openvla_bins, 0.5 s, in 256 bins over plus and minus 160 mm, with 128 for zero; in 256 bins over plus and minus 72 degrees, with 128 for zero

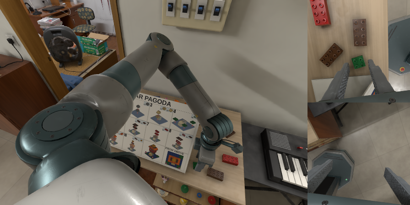R 479 322 201, 0 71 71, 61 56 -56, 128. L 194 258 636, 0 71 71, -29 68 -68, 46. Base. Head 52 45. Camera 1475, 0 -71 -71

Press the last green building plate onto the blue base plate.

128 128 128 128 128 128 255 128 134 135 128 128 128 92 128 128 128 128 128
